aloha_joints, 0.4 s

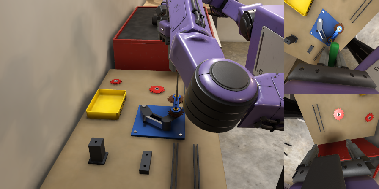R joints 171 93 39 130 -9 -151 26, 333 -350 195, 0 0 -100, 98 -18 0, 94. L joints 96 8 110 99 -25 -141 -106, 365 -56 207, 0 0 -100, -96 -28 0, 21. Torso joints 691. Base. Camera 479 593 506, -2 -86 -51, -100 4 -3
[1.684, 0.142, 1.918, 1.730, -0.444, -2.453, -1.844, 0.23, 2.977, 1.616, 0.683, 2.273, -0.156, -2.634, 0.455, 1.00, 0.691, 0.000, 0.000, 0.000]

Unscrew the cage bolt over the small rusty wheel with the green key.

[1.691, 0.167, 1.914, 1.745, -0.437, -2.445, -2.316, 0.00, 2.977, 1.615, 0.685, 2.272, -0.153, -2.636, 0.457, 1.00, 0.691, 0.000, 0.000, 0.000]
